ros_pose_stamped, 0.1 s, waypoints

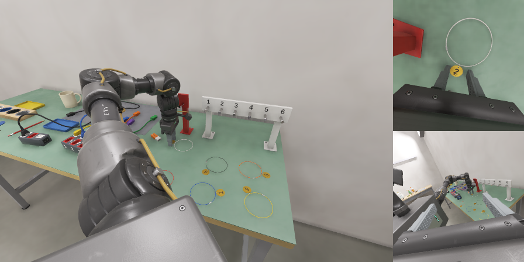R 418 -67 421, -28 96 -7, 95 27 -13, 110. L 277 712 10, 0 0 -100, -63 -78 0, 39. Camera 90 78 508, 37 74 -56, 89 -45 0
right_pose: {position: {x: 0.4179, y: -0.0670, z: 0.4207}, orientation: {x: -0.475, y: -0.556, z: -0.371, w: 0.572}}
right_gripper: {position: 0.1100}
left_pose: {position: {x: 0.2775, y: 0.7120, z: 0.0100}, orientation: {x: -0.942, y: 0.334, z: 0.000, w: 0.000}}
left_gripper: {position: 0.0391}

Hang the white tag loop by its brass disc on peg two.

right_pose: {position: {x: 0.4180, y: -0.0665, z: 0.4209}, orientation: {x: -0.475, y: -0.556, z: -0.371, w: 0.572}}
left_pose: {position: {x: 0.2775, y: 0.7119, z: 0.0080}, orientation: {x: -0.942, y: 0.335, z: -0.001, w: 0.000}}
left_gripper: {position: 0.0346}
